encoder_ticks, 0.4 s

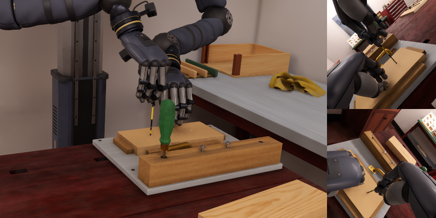R joints 25 28 -57 113 14 -73 40, 453 -49 109, -1 -1 -100, 93 38 -1, 0, tips 13 49 121, 21 44 123, 6 52 124, -13 47 122, -28 49 110. L joints 8 25 -61 103 -32 -47 64, 431 9 37, 36 -13 -92, -87 32 -38, 2, tips 15 -39 124, 21 -56 125, 4 -56 125, -13 -56 121, -28 -58 109. Torso joints 916. Base. Camera 1334 -536 391, -82 49 -29, 49 87 7
2336,2365,1404,3331,2204,1214,2507,0,13,49,121,21,44,123,6,52,124,-13,47,122,-28,49,110,2139,2330,1350,3225,1680,1518,2780,2,15,-39,124,21,-56,125,4,-56,125,-13,-56,121,-28,-58,109,916,0,0,2048

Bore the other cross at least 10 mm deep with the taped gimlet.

2280,2152,1446,3242,1882,900,2878,1,20,74,105,19,32,116,5,43,120,-13,47,122,-28,49,110,2138,2327,1349,3211,1679,1524,2783,16,15,-24,127,21,-56,125,4,-56,125,-13,-56,121,-28,-58,109,916,0,0,2048
